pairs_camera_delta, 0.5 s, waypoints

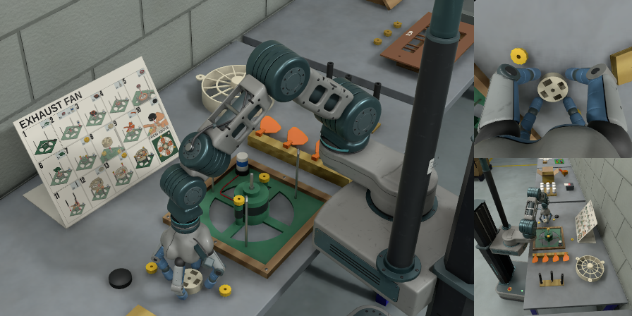R -103 259 1600, 0 78 63, -96 -16 21, 68, tips 0 -43 158, 44 0 157, 0 43 157, -44 0 157. Base. Camera 2024, 0 -78 -63

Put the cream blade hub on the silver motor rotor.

position x=+0 y=+1 z=+0 rotation rx=+0.0 ry=+0.0 rz=+0.1 grip=-30 thumb thumb_x=+0 thumb_y=+12 thumb_z=+0 index index_x=-12 index_y=+0 index_z=+0 middle middle_x=+0 middle_y=-12 middle_z=+0 ring ring_x=+12 ring_y=+0 ring_z=+0 | base forward=+0 left=+0 turn_left=+0.0
